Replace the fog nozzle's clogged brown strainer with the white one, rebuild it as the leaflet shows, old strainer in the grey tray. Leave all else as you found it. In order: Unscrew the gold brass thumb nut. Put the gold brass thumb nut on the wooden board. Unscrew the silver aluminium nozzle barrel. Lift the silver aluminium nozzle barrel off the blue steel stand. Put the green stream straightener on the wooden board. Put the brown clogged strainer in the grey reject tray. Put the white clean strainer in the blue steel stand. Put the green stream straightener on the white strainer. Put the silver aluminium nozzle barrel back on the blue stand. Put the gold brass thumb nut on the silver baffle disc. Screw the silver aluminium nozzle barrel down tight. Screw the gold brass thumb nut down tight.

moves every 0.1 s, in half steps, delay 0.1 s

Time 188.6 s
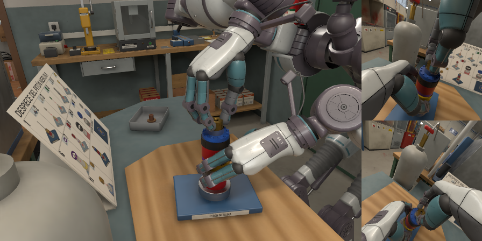C524 R516553367501600500408501461014t521540653i533576654m509573654e503505487 L515583367448569551570499571049t523478653i534409655m510409655e657588306

hold
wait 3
Rt509526490m499493498 Lt495470493i498515496
hold
Lt501469493i498515497m499513496
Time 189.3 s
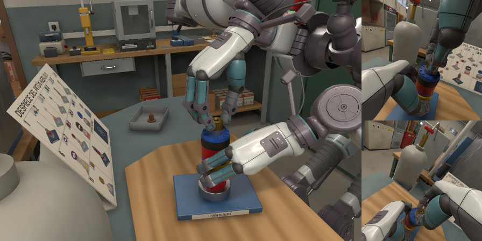C524 R516553367501600500408501462014t523540654i533577655m508573654e503505487 L515583367448569551570499572049t523479653i534409655m510409655e657588306

hold
hold
hold
Rt508526491m500494498
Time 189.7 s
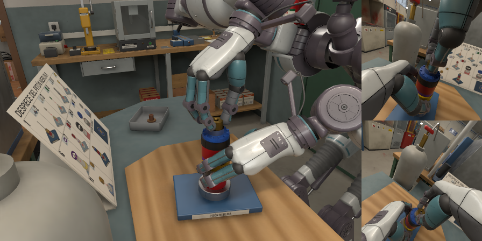C524 R516553367501600500408501461014t523540653i533577655m508573654e503505487 L516583367448569551570500571049t525479653i534410655m510409654e657588305

hold
hold
Lt498468493m499512496
Rt507526491
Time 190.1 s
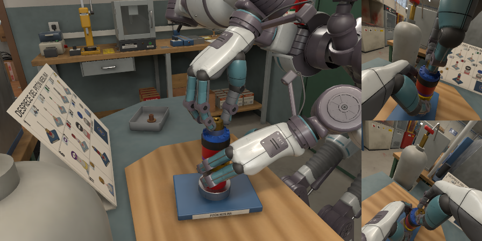C524 R516552367501600500408500461014t523540653i533577655m508573654e503505487 L516583367448569551570500571049t525479653i534410655m510410654e657588305

hold
hold
hold
Lt497468492
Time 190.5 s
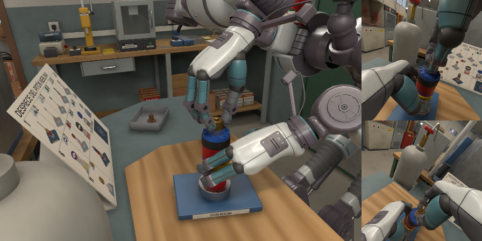C524 R516552367501600500408501462014t523540653i533577655m508573654e503505487 L516583367448569551570500571049t525479654i534410655m509410654e657588305

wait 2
Rt506526490m501495498
hold
Lt496468493m499511497
hold
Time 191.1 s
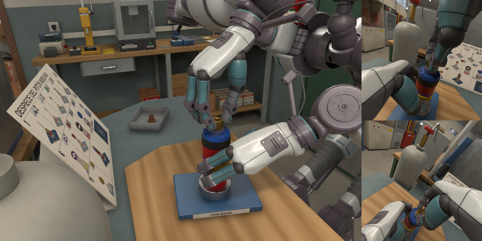C524 R516552367501600500408501462014t523540653i533577655m508573654e503505487 L516583367448569551570500572049t525479653i534410655m509410654e657588306

hold
Lt499468493m499511496
hold
hold
Rt505526491i499488496
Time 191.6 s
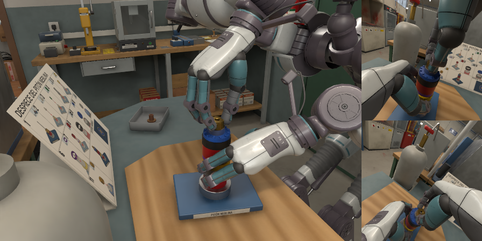C524 R516552367500600500408501462014t523540653i533577654m509573654e503505487 L516583367448569551570500572049t526480654i534410655m509411654e657588306

hold
hold
hold
hold
hold
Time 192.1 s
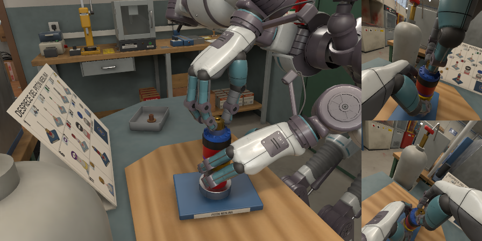C524 R516552367500600500408501462014t522540653i534576654m509573654e503505486 L516583367448569551570500571049t526480654i534411655m508411654e657588305

hold
hold
Lt497467493m500510497
Rt504527490m500496499
hold
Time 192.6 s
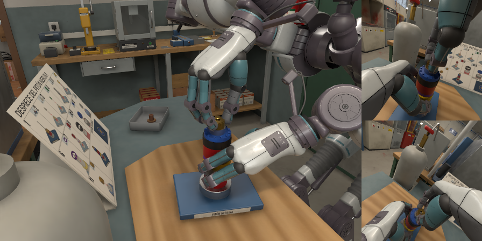C524 R516552367501600500408501462014t522540653i534576654m509573654e503505486 L516583367448569551570500572049t526480654i534411655m509411654e657588305

hold
hold
hold
hold
hold
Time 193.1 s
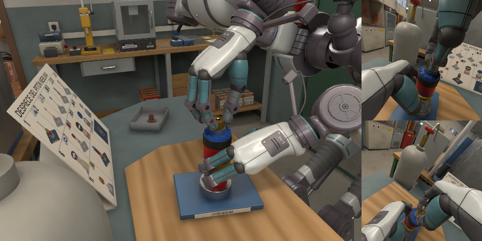C524 R516552367501600500408501462014t522540653i534576654m509573654e503505486 L516583367448569551570500572049t526481654i534411655m509412654e657588305

Lt496467492m500509497
hold
hold
Lt498466493m499510497
hold
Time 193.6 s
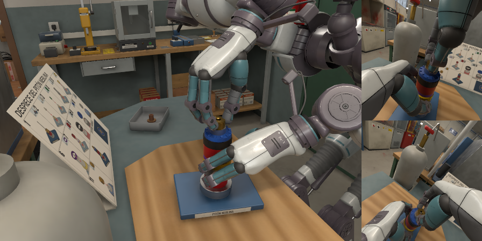C524 R517552367501600500408501462014t522540653i534576654m509572654e503505486 L516583367448569551570500572049t526481654i534411655m509412654e657588305

hold
hold
hold
hold
hold
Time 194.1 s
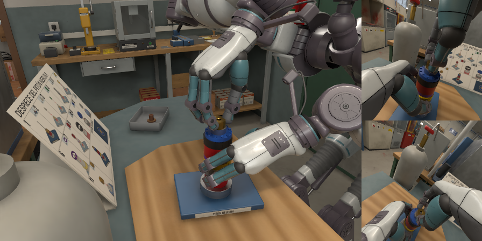C524 R517552367501600500408501462014t522539653i533576654m509572654e503505486 L516583367448569551570500571049t527481654i534412655m508413654e657588305

Rt503527490m500497500 L495508483
hold
hold
hold
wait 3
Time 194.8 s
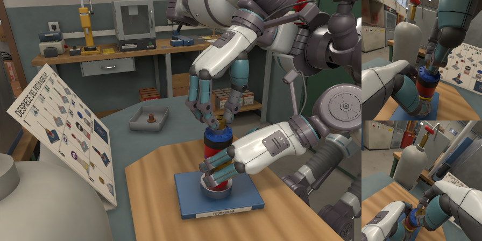C524 R517552367501600500408501462014t521539653i533575654m508572654e503505486 L516582367448569551570500572049t527482654i534412655m508413654e657588305

hold
hold
hold
hold
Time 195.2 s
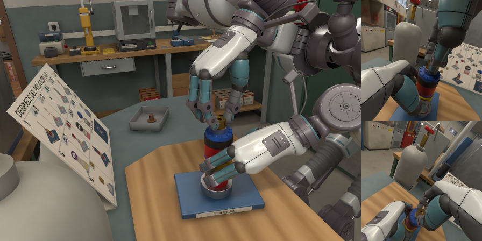C524 R517552367501600500408501462014t521539653i533575654m508572654e503505486 L516582367448569551570500572049t527482654i534412655m508413654e657588305

hold
hold
Rm500499500
hold
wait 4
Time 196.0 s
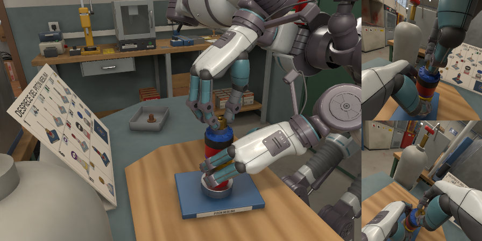C524 R517552367501600500408501462014t521538653i533575654m508572654e503505486 L517582368448569551570500571049t527482654i534413655m508413654e657588305

hold
hold
hold
hold
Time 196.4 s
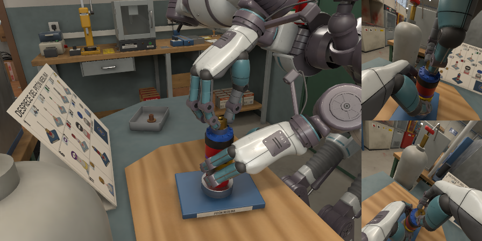C524 R517552367501600500408501462014t521538653i533574654m508572654e503505486 L517582367448569551570500571049t526482654i534413655m508414654e657588305

hold
hold
hold
hold
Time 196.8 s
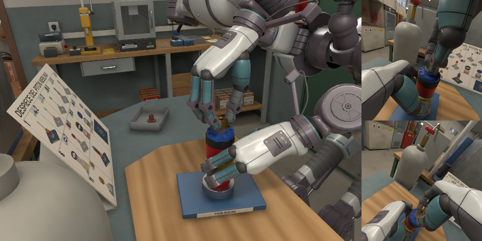C524 R518552367501600500408501462014t521538653i533574654m508572654e503505486 L517582367449569551570499571049t525483654i534413655m508414654e658588305

Rt504529490i499492497
hold
hold
hold
hold
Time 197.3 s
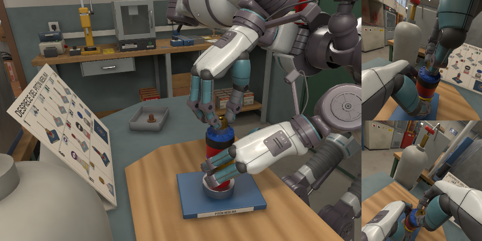C524 R518552367501600500408501462014t521538653i534573653m508572654e503505486 L517582367449569551570499571049t525483654i534413655m508414654e658588305

hold
hold
hold
hold
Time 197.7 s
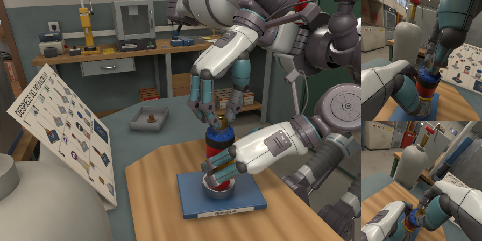C524 R518552367501600500408501462014t521538653i534573653m508572654e503505486 L517582367449569551570499571049t526483654i534413655m508414653e658588305

hold
hold
hold
hold
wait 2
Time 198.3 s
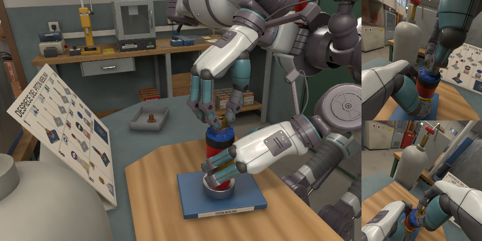C524 R518552367501600500408501462014t520538653i534573653m508572654e503505486 L517582367449569551570499571049t526483654i534413655m508414653e658588305

hold
Rt503526492m500492496
hold
hold
hold
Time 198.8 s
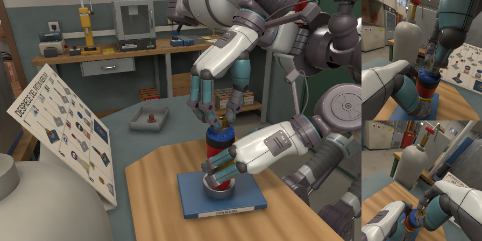C524 R518552367501600500408501462014t520537654i533572653m508571653e503505486 L517582367449569551570499571049t525483654i534414654m508414653e658588305

hold
hold
hold
hold
hold
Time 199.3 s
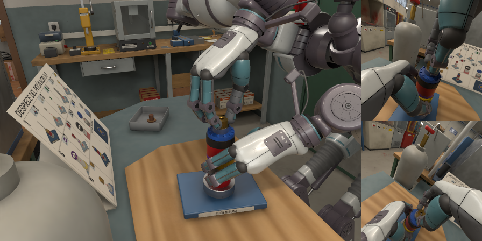C524 R518552367501600500408501462014t520537654i533572653m508571653e503505486 L517582367449569551570499571049t525484654i534414654m508414653e658588305

hold
hold
hold
hold
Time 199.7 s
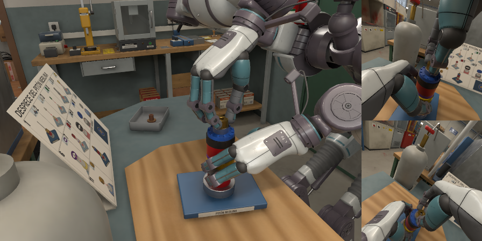C524 R518552367501600500408501462014t520537654i533572653m508571653e503505486 L517582367449569551570499571049t525484654i534414654m508414653e658588305

hold
hold
hold
Rt504528491i499494498m500494497
hold
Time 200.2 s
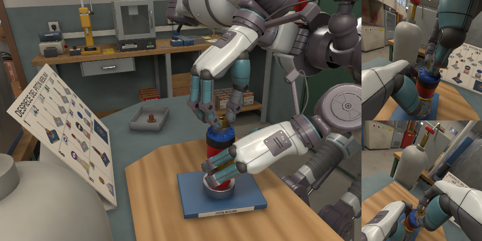C524 R518552367501600500408501462014t520537654i533572653m508571653e503505486 L517582367449569551570499571049t525484654i534414654m508415653e658588305

hold
hold
hold
hold
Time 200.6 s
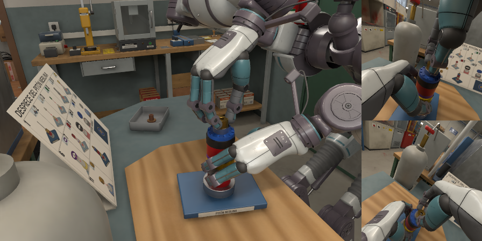C524 R518552367501600500408501462014t520537654i534572653m508571653e503505486 L517582367449569551570499571049t525484654i534414654m508415653e658588305

hold
hold
hold
hold
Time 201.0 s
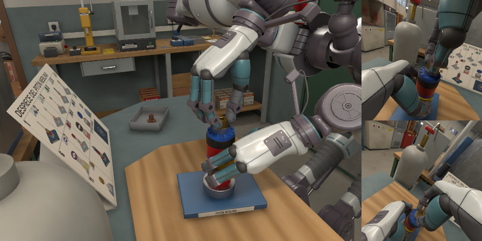C524 R518552367501600500408501462014t520537654i534572653m508571653e503505486 L517582367449569551570499571049t525484654i534414654m508415653e658588305

hold
hold
hold
hold
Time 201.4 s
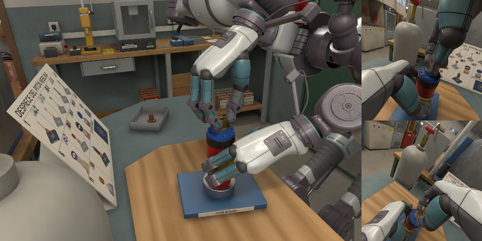C524 R518552367501600500408501462014t520537654i534572653m508571653e503505486 L517582367449569551570499571049t525484654i534414654m508415653e658588305

hold
hold
hold
hold
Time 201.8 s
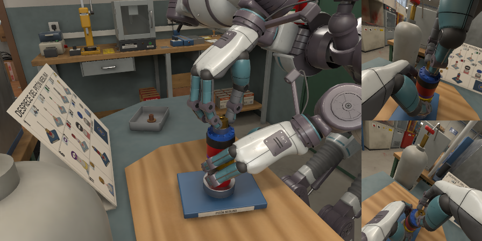C524 R518552367501600500408501462014t520537654i534572653m508571653e503505486 L517582368449569551570499571049t525484654i534414654m508415653e658588305

hold
hold
Rm500495498
hold
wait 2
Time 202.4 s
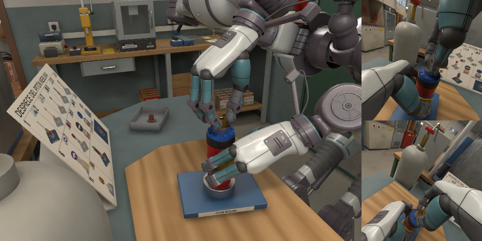C524 R518552367501600500408501462014t520537654i534572653m508571653e503505486 L517582368449569551570499571049t525484654i534414654m508415653e658588305

hold
hold
hold
hold
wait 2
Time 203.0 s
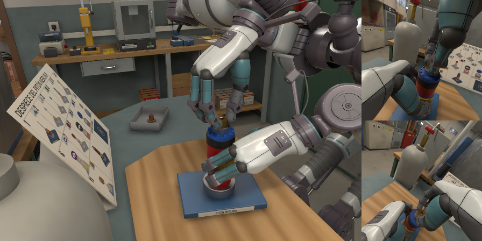C524 R518552367501600500408501462014t520537654i534572653m508571653e503505486 L517582367449569551570499571049t525484654i534414654m508415653e658588305

hold
hold
hold
hold
hold
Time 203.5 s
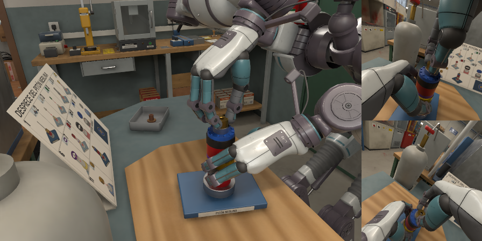C524 R518552367501600500408501462014t520537654i534572653m508571653e503505486 L517582367449569551570499571049t525484654i534414654m508415653e658588305

hold
hold
hold
hold
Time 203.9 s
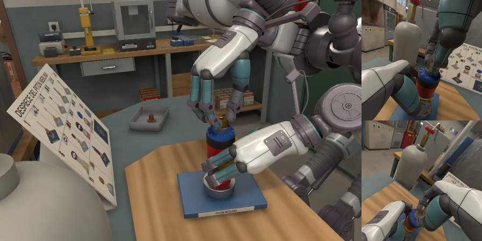C524 R518552367501600500408501462014t520537654i534572653m508571653e503505486 L517582367449569551570499571049t525484654i534414654m508415653e658588305

hold
hold
hold
hold
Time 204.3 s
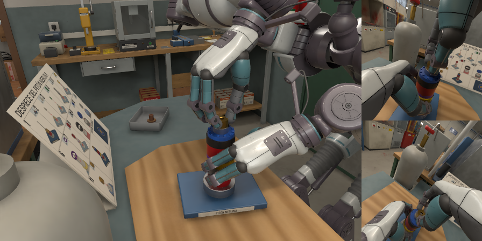C524 R518552367501600500408501462014t520537654i534572653m508571653e503505486 L517582367449569551570499571049t525484654i534414654m508415653e658588305

hold
hold
hold
hold
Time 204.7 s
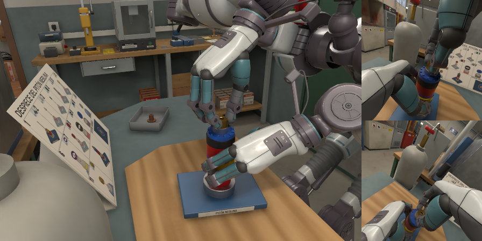C524 R518552367501600500408501462014t520537654i534572653m508571653e503505486 L517582367449569551570499571049t525484654i534414654m508415653e658588305

hold
hold
Rt504529490m500496498
hold
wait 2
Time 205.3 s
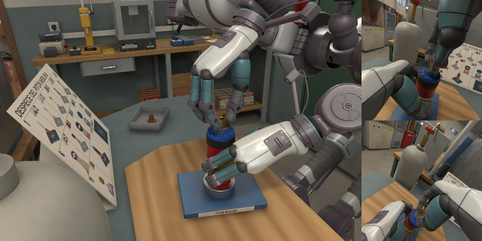C524 R518552367501600500408501462014t520537654i534572653m508571653e503505486 L517582367449569551570499571049t525484654i534414654m508415653e658588305

hold
hold
hold
hold
hold
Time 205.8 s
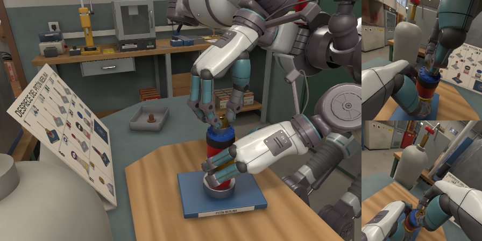C524 R518552367501600500408501462014t521537653i534572653m508571653e503505486 L517582367449569551570499571049t525484654i534414654m508415653e658588305

hold
hold
hold
hold
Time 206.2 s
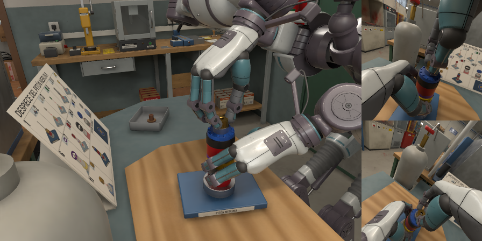C524 R518552367501600500408501462014t521537653i534572653m508571653e503505486 L517582367449569551570499571049t525484654i534414654m508415653e658588305

hold
hold
hold
hold
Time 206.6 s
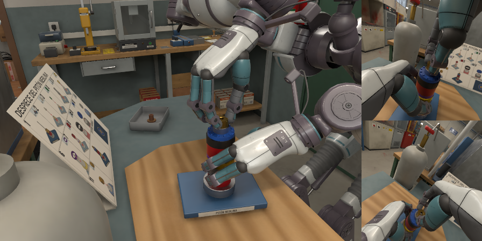C524 R518552367501600500408501462014t521537653i534572653m508571653e503505486 L517582367449569551570499571049t525484654i534414654m508415653e658588305

hold
hold
hold
hold
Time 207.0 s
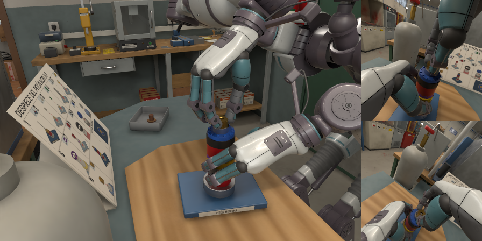C524 R518552367501600500408501462014t521537653i534572653m508571653e503505486 L517582367449569551570499571049t525484654i534414654m508415653e658588305

hold
hold
hold
hold
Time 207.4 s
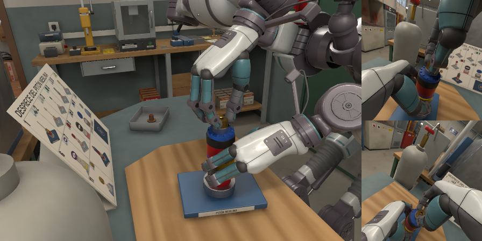C524 R518552367501600500408501462014t521537653i534572653m508571653e503505486 L517582367449569551570499571049t525484654i534414654m508415653e658588305

hold
hold
hold
hold
hold
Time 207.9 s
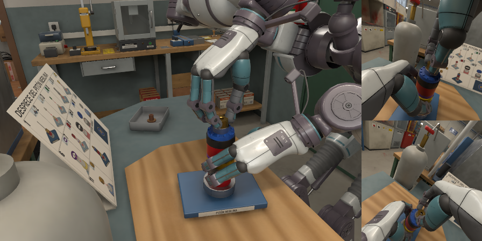C524 R518552367501600500408501462014t521537653i534572653m508571653e503505486 L517582368449569551570499571049t525484654i534414654m508415653e658588305

hold
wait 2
Rt503527492m500493497
hold
hold
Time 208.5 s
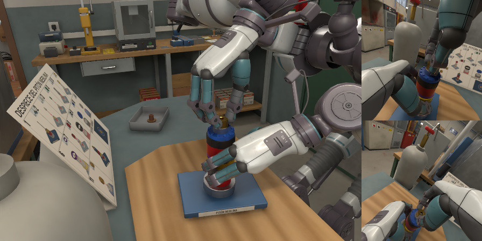C524 R518552367501600500408501462014t520537654i534572653m508571653e503505486 L517582368449569551570499571049t525484654i533414654m508415653e658588305

hold
hold
hold
hold
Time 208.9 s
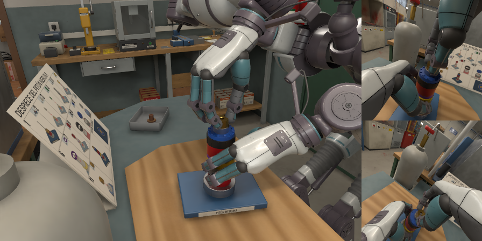C524 R518552367501600500408501462014t520536654i534572653m508570653e503505486 L517582368449569551570499571049t525484654i533414654m508415653e658588305

hold
hold
hold
hold
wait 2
